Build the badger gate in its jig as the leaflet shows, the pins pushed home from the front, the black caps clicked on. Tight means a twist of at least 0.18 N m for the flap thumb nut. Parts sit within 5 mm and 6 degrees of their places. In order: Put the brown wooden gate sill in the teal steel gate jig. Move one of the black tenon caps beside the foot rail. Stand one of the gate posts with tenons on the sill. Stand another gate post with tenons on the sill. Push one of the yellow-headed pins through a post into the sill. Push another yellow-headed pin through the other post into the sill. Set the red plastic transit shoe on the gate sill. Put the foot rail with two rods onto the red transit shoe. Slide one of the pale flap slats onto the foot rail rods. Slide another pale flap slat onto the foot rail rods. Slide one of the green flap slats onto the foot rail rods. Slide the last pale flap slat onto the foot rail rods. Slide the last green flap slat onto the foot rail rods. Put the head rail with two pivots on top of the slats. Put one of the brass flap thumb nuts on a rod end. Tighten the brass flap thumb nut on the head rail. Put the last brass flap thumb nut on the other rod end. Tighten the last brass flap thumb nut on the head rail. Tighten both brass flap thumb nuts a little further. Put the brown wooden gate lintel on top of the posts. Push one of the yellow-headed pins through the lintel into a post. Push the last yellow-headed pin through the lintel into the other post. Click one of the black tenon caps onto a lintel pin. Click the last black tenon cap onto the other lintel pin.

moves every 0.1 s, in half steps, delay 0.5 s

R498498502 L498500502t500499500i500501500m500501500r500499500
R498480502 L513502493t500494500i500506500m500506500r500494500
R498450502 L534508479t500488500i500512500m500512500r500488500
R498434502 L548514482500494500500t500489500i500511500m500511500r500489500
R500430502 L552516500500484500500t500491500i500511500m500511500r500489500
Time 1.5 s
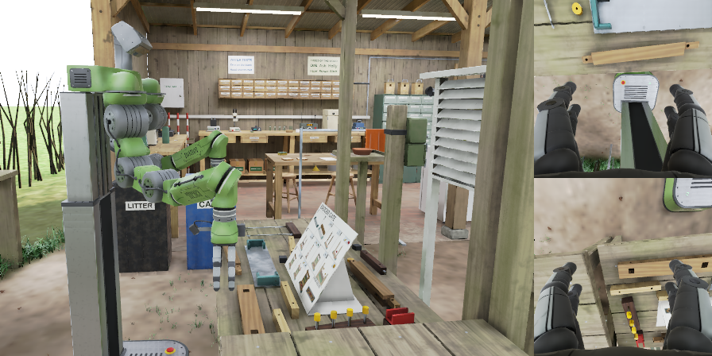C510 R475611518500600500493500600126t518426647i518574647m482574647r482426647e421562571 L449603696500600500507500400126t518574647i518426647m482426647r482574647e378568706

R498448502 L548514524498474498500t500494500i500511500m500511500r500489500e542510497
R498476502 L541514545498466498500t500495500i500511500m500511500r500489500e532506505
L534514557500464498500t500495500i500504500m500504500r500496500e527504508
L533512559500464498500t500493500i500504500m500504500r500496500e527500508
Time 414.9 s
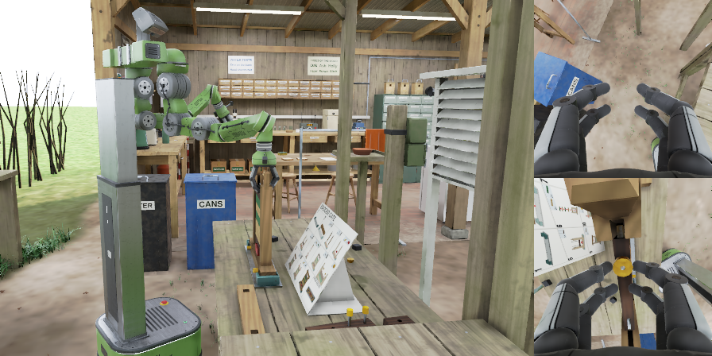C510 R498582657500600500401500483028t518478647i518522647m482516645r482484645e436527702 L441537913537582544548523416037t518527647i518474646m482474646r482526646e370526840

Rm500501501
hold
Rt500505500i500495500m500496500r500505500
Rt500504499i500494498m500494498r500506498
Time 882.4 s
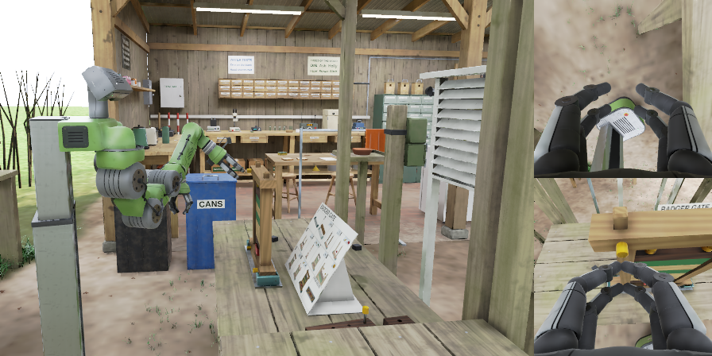C510 R471574699574566509511500401000t518492646i518505646m482507646r482493646e409572629 L390639785501600493598498480034t518525647i518475647m482475647r482525646e370586715

Rt500497500i500503500m500503500r500497500
Rt500487501i500515501m500514501r500486501
Rt500481501i500522501m500521501r500479501
Ri500520501
Ri500511500
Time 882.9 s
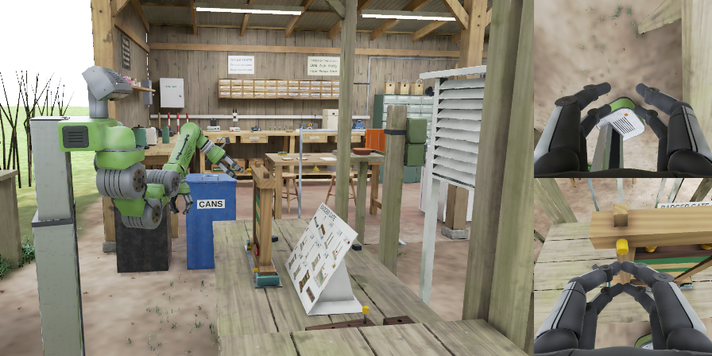C510 R470574699574566508511500401000t518492646i518505646m482507646r482493646e408572629 L390639785501600493598498480034t518525647i518475647m482475647r482525646e370586715

hold
hold
R496496496
R486488494t500501500m500499500r500501500
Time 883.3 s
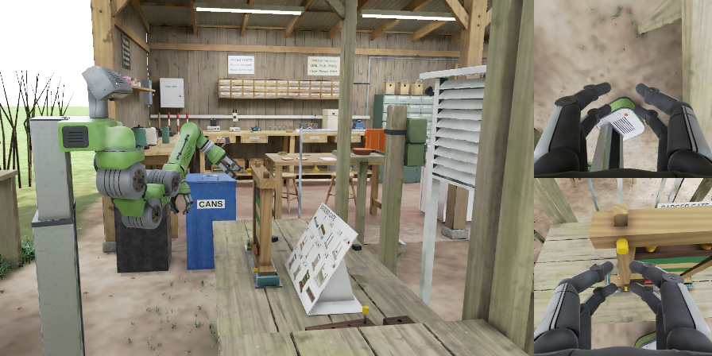C510 R470574699574566508511500401028t518476647i518520647m482521647r482479647e408572629 L390639785501600493598498480034t518525647i518475647m482475647r482525646e370586715

R472476491
R456460487
R451452477
R475476449500502496500e485494468
R508506420500504494500
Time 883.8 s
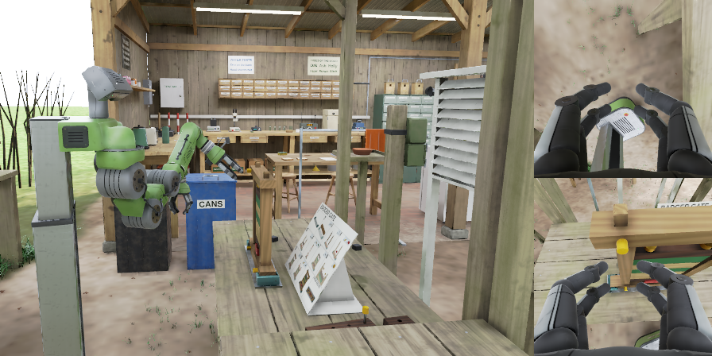C510 R469573699574566508511500401040t518472647i518527647m482528647r482472647e408572629 L390639785501600493598498480034t518525647i518475647m482475647r482525646e370586715

R531524403498506494500
R537530399498506494500
R537532399500506494500
R535530399500506494500
